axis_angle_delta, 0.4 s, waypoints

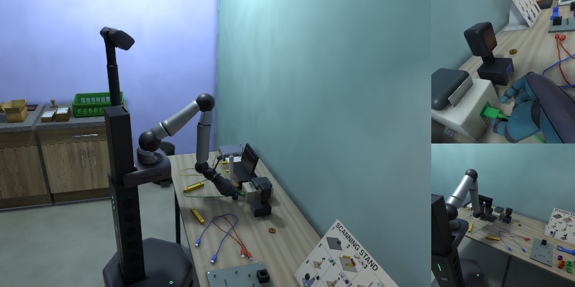R 455 -251 54, 75 -13 -65, -15 -99 2, 17, tips 15 26 124, 15 71 125, 6 44 65, -10 42 58, -21 41 52. Base. Camera -430 -1578 1096, 44 79 -43, 88 -48 2

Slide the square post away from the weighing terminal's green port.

position: -4.2 6.1 2.9; rotation: 0.02 -0.06 -1.00 23.4; gripper: 2.2; thumb: 0.0 -0.5 0.0; index: 0.0 0.3 0.0; middle: 0.0 0.0 0.8; ring: 0.0 -0.3 0.7; little: 0.0 -0.1 0.5
base: 0.0 0.0 0.0
